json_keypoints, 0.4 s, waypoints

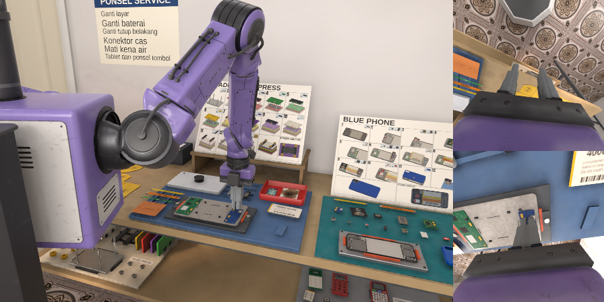R 380 -415 59, 0 0 -100, -30 -95 0, 3. L 326 73 141, 0 0 -100, 0 100 0, 40. Camera -515 -398 527, 95 2 -32, 2 -100 1
{"right": {"points": [379.3, -415.0, 179.3, 383.2, -403.9, 59.3, 376.4, -425.9, 59.2]}, "left": {"points": [326.4, 73.1, 261.2, 326.4, 103.0, 141.2, 326.5, 42.7, 141.3]}}

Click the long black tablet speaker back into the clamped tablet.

{"right": {"points": [494.2, -445.0, 180.2, 500.9, -423.7, 60.3, 487.8, -465.7, 60.2]}, "left": {"points": [327.0, 72.7, 260.8, 326.9, 102.7, 140.7, 327.0, 42.4, 140.8]}}
